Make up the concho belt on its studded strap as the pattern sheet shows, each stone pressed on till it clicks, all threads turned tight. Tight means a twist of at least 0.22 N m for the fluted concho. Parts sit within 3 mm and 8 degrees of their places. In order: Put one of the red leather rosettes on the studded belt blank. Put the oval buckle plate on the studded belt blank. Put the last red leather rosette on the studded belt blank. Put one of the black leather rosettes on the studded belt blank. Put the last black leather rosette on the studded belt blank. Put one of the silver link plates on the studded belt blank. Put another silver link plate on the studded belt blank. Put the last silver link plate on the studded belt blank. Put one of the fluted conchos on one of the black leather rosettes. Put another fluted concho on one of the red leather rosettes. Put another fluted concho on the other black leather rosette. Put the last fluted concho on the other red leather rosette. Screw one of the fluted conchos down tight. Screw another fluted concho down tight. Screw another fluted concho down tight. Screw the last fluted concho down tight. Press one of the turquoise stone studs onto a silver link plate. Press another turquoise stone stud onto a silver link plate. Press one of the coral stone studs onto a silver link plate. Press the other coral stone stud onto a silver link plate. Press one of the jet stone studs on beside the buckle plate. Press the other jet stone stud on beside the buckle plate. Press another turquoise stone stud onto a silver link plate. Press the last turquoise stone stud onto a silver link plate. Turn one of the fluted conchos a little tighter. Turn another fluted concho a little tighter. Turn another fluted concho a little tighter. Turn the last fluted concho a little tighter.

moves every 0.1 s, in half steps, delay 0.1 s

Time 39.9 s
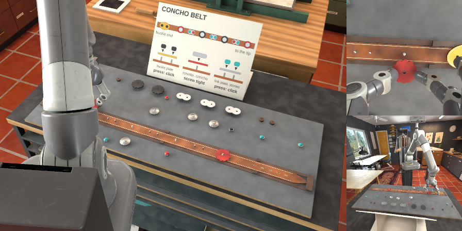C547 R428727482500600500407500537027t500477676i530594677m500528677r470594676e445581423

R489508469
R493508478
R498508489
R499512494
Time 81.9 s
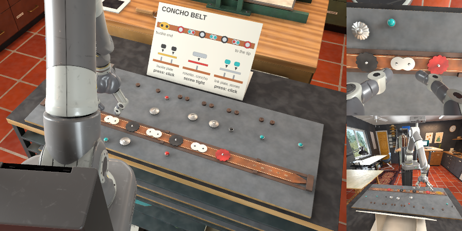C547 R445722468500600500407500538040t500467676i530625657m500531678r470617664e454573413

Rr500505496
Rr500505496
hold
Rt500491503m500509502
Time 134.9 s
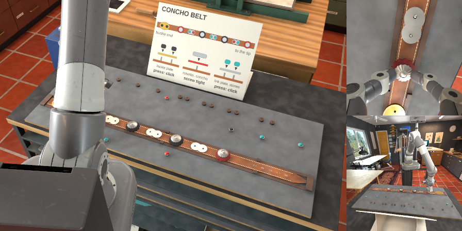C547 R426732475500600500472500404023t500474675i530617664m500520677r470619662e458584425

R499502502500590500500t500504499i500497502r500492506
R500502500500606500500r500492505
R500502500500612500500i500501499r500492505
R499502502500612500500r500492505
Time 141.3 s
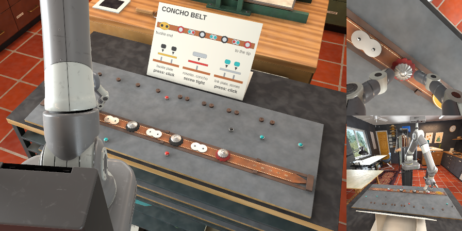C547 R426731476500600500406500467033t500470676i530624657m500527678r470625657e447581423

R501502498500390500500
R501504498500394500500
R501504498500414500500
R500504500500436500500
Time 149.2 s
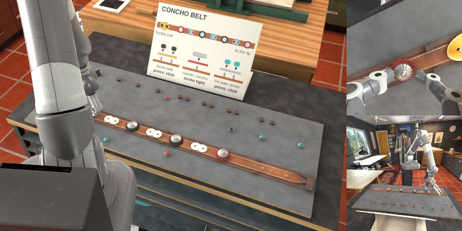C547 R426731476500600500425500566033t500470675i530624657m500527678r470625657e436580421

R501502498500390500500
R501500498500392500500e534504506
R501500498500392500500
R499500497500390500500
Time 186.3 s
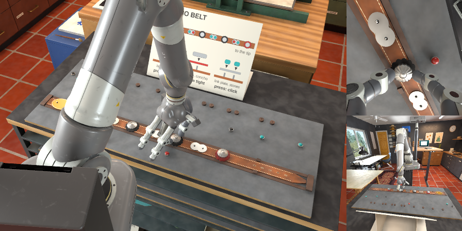C547 R505732444500600500424500435029t500472676i530624657m500524678r470625657e488575402

Rm500495500
Rt500504499i500499501m500497499r500499501
Rt500507498i500493506m500495497r500493506
hold
R502500501500516500500t500506499i500492506m500494498r500492506
R499500502500542500500i500492506r500492506
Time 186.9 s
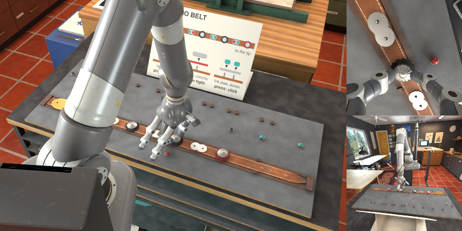C547 R504732444500600500424500435024t500473675i530619661m500520677r470620661e488575402

R499502502500570500500i500492506r500492506
R499502502500596500500i500492505r500492505e468500522
R499502502500612500500t500504499i500492505r500492505
R501502503500616500500i500493504r500492505
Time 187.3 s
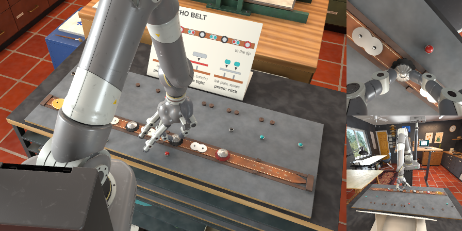C547 R504732444500600500402500480021t500475675i530610668m500519677r470610668e484574405

R502502501500614500500i500493504r500493504
R502504501500614500500
R502504501500616500500
R500502500500614500500e458508527
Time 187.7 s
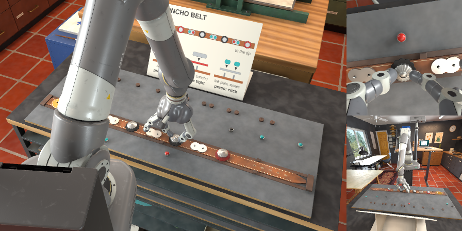C547 R505732445500600500422500563020t500475675i530602673m500519677r470602673e477575409

R500504500500614500500
R502504501500614500500
R503502499500616500500
R501504498500616500500
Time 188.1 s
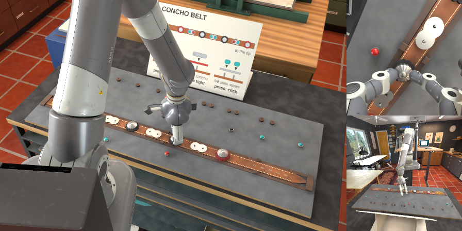C547 R505732445500600500498500600020t500475675i530601674m500519677r470601673e468576415

R501504498500614500500
R501504498499614502500
R501504498499614502500e449524533
R499504497498616499500
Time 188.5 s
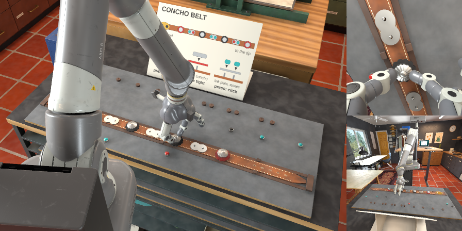C547 R505732445500600500575500566020t500476675i530601674m500519677r470601673e460579420

R499504497498614499500
R499504497500614500500
R499504497500616500500
R498504496500614500500
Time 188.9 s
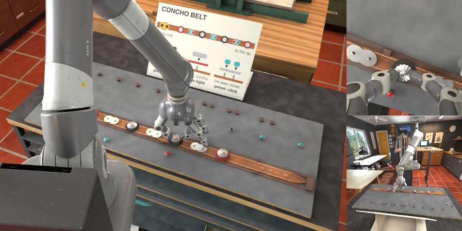C547 R505732445500600500599500484020t500476675i530601674m500519677r470601673e448584426

R497504498500614500500
R498504499500614500500
R498504499500614500500
R497504498500612500500e448552528
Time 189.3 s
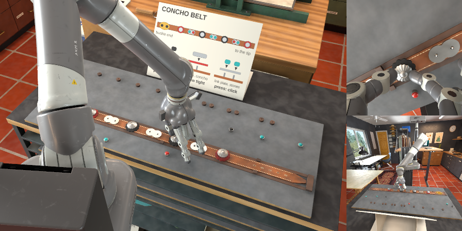C547 R505732444500600500551500414020t500476675i530601674m500519677r470601673e437592432

R498504499499610502500
R497504501499608502500
R497504501500608500500
R497504501498610499500
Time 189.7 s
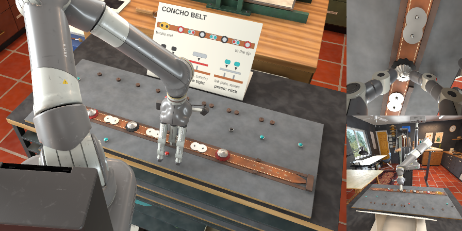C547 R505732444500600500469500405020t500476675i530601674m500519677r470601673e427603437

R497504501500602500500
R499504502500584500500
R499504502499558502500
R500504500499528502500
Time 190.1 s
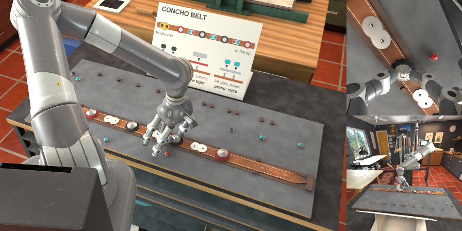C547 R505732444500600500413500451020t500476675i530601674m500519677r470601673e419613440

hold
hold
R498502499
R500498500500496500500t500501500m500499500
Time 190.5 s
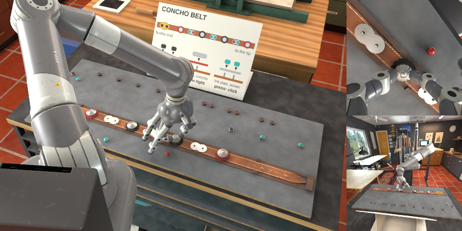C547 R505732444500600500407500462020t500476675i530601674m500519677r470601673e419615440

R500498500500474500500t500499500m500501500
R500498500500448500500t500498500m500502500
R501498498500420500500t500496500m500504500
R501498498500400500500t500496500
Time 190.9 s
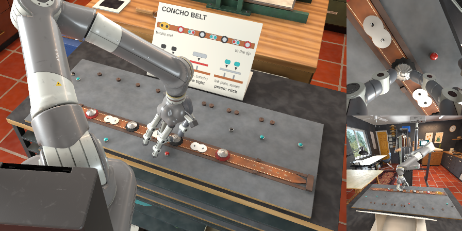C547 R504731445500600500422500438022t500474675i530601674m500520677r470601673e420611439

R501498498500394500500t500498500i500507496m500504500r500507496
R501498498500392500500t500498501i500515491m500504501r500514491
R501498498500390500500i500516489m500504501r500516490
R502500501500388500500i500515489r500513491e540456479
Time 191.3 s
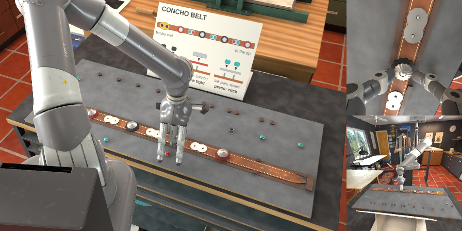C547 R505731444500600500492500400030t500471676i530611668m500525677r470610668e428600436

R502500501500386500500i500510492r500510492
R502500501500386500500i500507495r500507494
R502500501500388500500
R502500501500388500500i500501499m500501500
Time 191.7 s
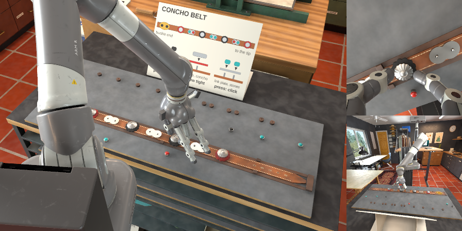C547 R505731444500600500572500431033t500470676i530624658m500527678r470623658e439590430

R502500501500388500500i500501499
R500498500502388501500
R499498502500388500500i500503497e545474475
R499500502500388500500
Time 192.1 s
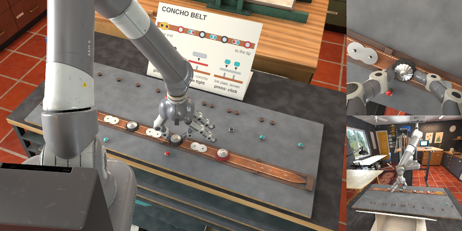C547 R505731445500600500599500510034t500470676i530623659m500528678r470624657e451582424

R498502503499386502500
R500500500500386500500
R500498500500388500500
R498500499500388500500
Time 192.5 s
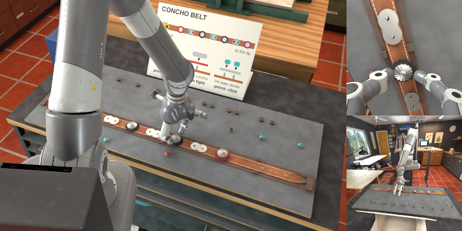C547 R505731445500600500555500583034t500470676i530622659m500528678r470624657e461578419

R499500502500388500500e536492478
R498500499500388500500
R498500499500388500500
R498500499500388500500
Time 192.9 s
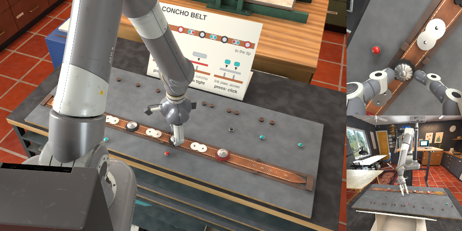C547 R505731445500600500471500596034t500470676i530622659m500528678r470624657e469575413

R498500499500388500500
R498500499499386502500
R499500497500388500500e531500482
R501502498500388500500
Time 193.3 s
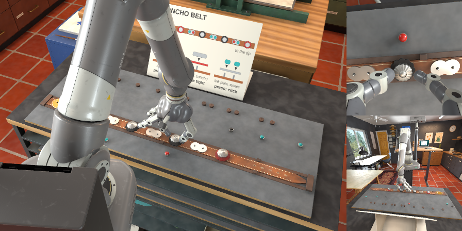C547 R504731445500600500408500539034t500470676i530622659m500528678r470624657e478574408

R498502499500388500500
R501504498500390500500
R501504498500406500500
R500502500500428500500
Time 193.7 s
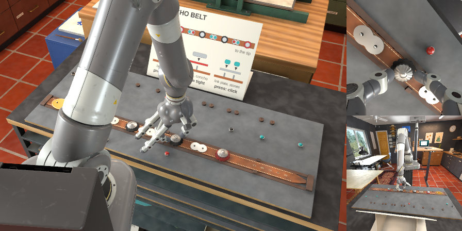C547 R505732444500600500410500457034t500470676i530622659m500528678r470624657e485574404

R500502500500460500500
R500502500500486500500
hold
hold
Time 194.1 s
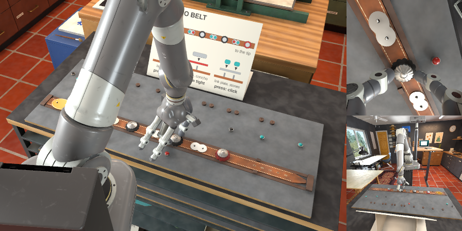C547 R505732445500600500424500434034t500470676i530622659m500528678r470624657e489575403

Rt500503500i500503497m500498500
Rt500506500m500496500
Rt500501500m500496500
R499500497i500503497m500496500
Rt500503499m500497499
Rt500508498i500499500m500494498r500495505
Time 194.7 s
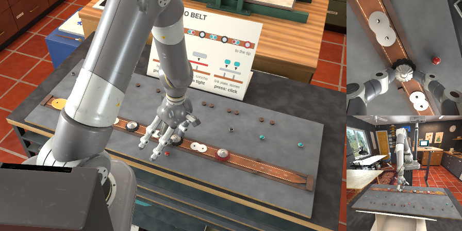C547 R505732444500600500424500435030t500471676i530621660m500525678r470624657e489575403

R500500500500502500500i500496503r500493506
R500500500500522500500i500495504r500493506
R498500499499548502500i500497502r500492506
R497500501499576502500i500499501m500495499r500492506e475498517
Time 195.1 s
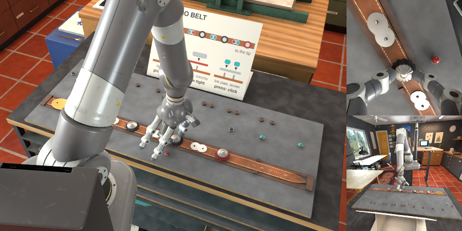C547 R505732444500600500420500440026t500474676i530614666m500523677r470618663e488575403

R497502501500600500500i500499500r500492506
R497502501500612500500r500493505
R497502501500616500500r500496502
R499502502500616500500r500499500
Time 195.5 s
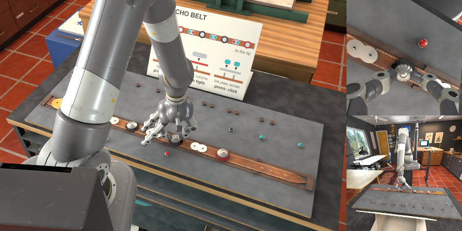C547 R505732445500600500400500506022t500475676i530607671m500521677r470609669e482574406

R499502502500614500500m500498499r500499500
R499502502499614502500r500496502e461506527
R500502500499614502500r500494503
R499502502500616500500i500506496r500495503
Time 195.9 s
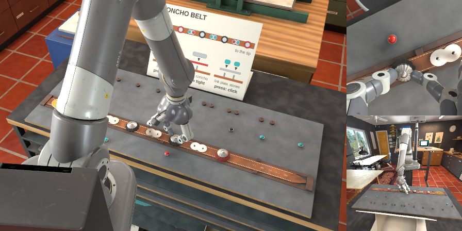C547 R505732445500600500441500581022t500475675i530605672m500521677r470606671e474575411

R499502502500616500500r500496502
R502502501500614500500
R502502501500614500500t500504499m500496499
R500502500500616500500
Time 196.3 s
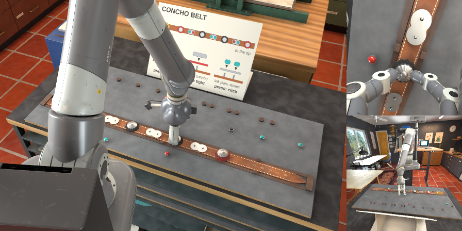C547 R505732445500600500524500597022t500476675i530608671m500521677r470600674e466577416

R502502501500614500500e451518530
R502502501500614500500
R500502500500614500500
R501502498500614500500
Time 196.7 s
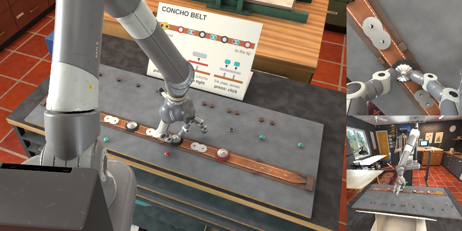C547 R505732445499600500590500544021t500476675i530608670m500521677r470600674e456580422

R501502498498616499500
R501502498498616499500
R500502500500614500500
R499502497500614500500e444542530
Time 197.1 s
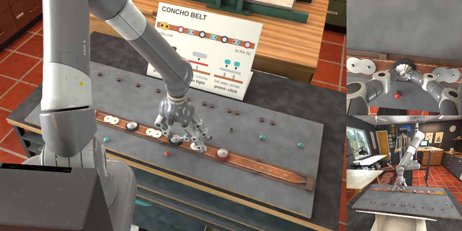C547 R505732444499600500591500458021t500476675i530608670m500521677r470600674e445586428

R499502497498614499500t500504499
R498502499498612499500m500497500
R500504500501612498500
R501504498500610500500
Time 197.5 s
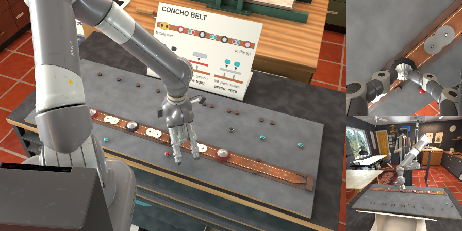C547 R505732444499600500527500404020t500476675i530608670m500520676r470600674e434595434

R500502500498608499500
R500504500498610499500
R500504500500610500500
R499504497500598500500
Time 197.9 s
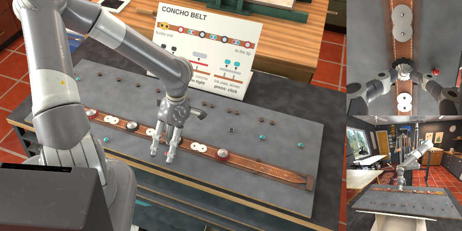C547 R504732445500600500447500415020t500477675i530608670m500520677r470600674e424606438

R499504497500578500500t500505499m500497499
R499504497500552500500
R499504497499524502500
hold
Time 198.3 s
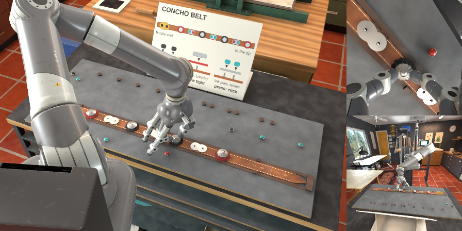C547 R504732445500600501408501460019t500477675i530608670m500519677r470600674e418614440

hold
R499500497t500503499i500502499
R499498497498494499500t500501500i500501499m500499500
R499498497500474500500t500499500i500499500m500501500
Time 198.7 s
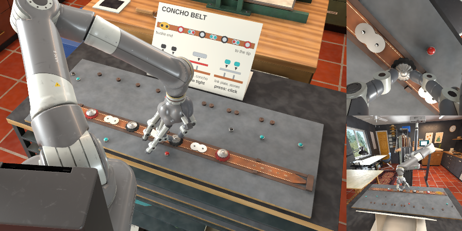C547 R505731445500600500408500462019t500477675i530609670m500519677r470600674e419614440

R498498499500448500500t500497500i500499500m500503500
R501498498500420500500t500496500m500504500
R502496501500400500500t500496500i500501500m500504500
R502498501500392500500t500496500i500504498m500503500r500505498
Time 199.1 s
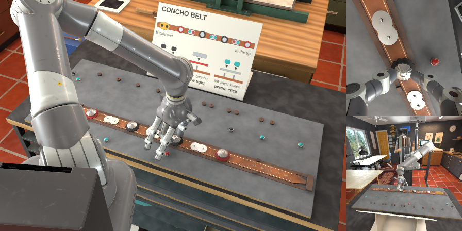C547 R505731444500600500435500424025t500474676i530608670m500522677r470600674e422608438

R503498499500392500500i500509493m500503501r500514492
R501500498500390500500t500498500i500509493m500503501r500516490
R502500501500388500500i500506496m500503501r500514490
R502500501500388500500i500506496r500512491
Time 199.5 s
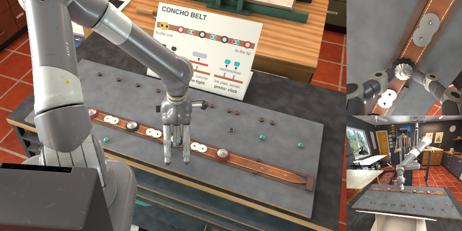C547 R505731444500600500515500401031t500471676i530614666m500526678r470614666e431597434

R502500501500388500500i500505495r500508493e544460477
R500498500500388500500i500507494
R502498501500386500500i500505496r500503498
R502500501500386500500
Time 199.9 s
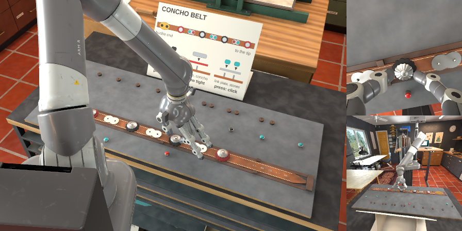C547 R505731444500600500585500448033t500471676i530619662m500527678r470623658e442588429

R502500501500388500500i500504496
R499500502500388500500
R499500502500388500500e544478477
R499500502500386500500
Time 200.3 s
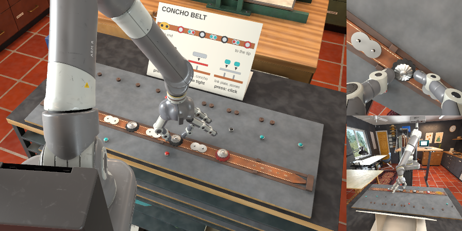C547 R505731445500600500595500532033t500471676i530624658m500527678r470625657e453581423

R499500502499386502500
R500500500499388502500
R500500500500388500500
R497500501502388501500
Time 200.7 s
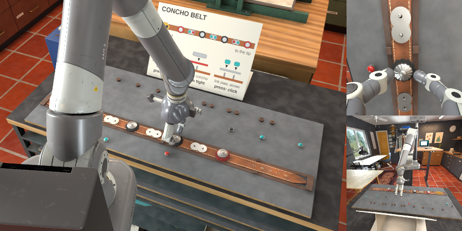C547 R505731445500600500536500593033t500471676i530624657m500527678r470625657e463577417

R497500498500388500500e534492477
R498500499500388500500
R498500499500388500500
R501500498500388500500
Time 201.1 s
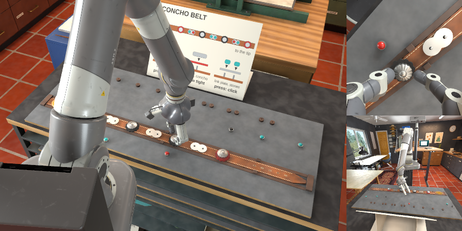C547 R504731445500600500451500587033t500471676i530624657m500527678r470625657e472575412

R499500497500388500500
R498500499500388500500e532498481
R498500499500388500500
R500502500500386500500
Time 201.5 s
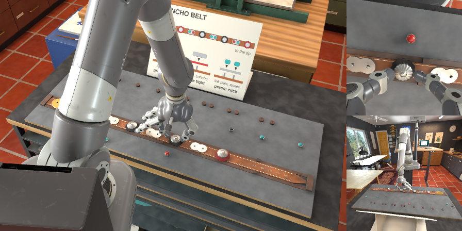C547 R504731445500600500402500519033t500471676i530624657m500527678r470625657e479574407

R501504498500388500500
R501504498500406500500
R501504498500430500500e520504492
R500502500500460500500
